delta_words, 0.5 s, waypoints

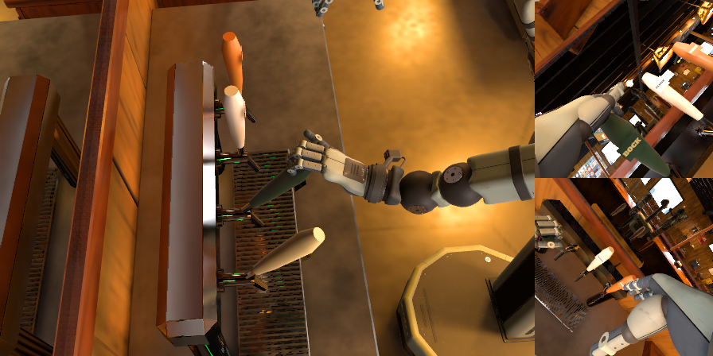R 106 616 704, 0 100 0, -100 0 -6, 81, tips 13 -10 103, 18 89 104, 3 90 105, -11 90 102. L 17 782 493, -83 53 18, 52 85 -12, 0, tips 54 -81 67, 19 -68 88, 4 -72 94, -11 -67 89. Camera 2136, -4 85 52, 100 5 0

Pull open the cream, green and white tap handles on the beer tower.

R right 1 tipaway 0 L left 32 up 58 away 43 tipaway 0t500500499i500500500m500502499r501502499
